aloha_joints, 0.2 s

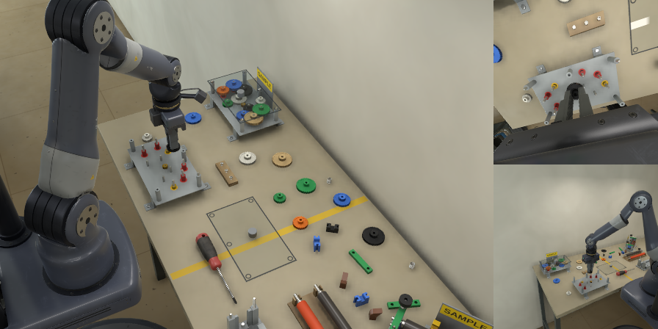R joints -40 33 99 0 49 40, 368 260 942, 0 -1 -100, 1 -100 1, 13. Torso joints 534. Base. Camera 78 -800 1907, 31 65 -70, 90 -44 -1
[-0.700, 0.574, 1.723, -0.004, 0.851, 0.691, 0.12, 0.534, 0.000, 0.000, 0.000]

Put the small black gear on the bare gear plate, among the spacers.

[-0.700, 0.577, 1.812, -0.004, 0.763, 0.691, 0.00, 0.533, 0.000, 0.000, 0.000]
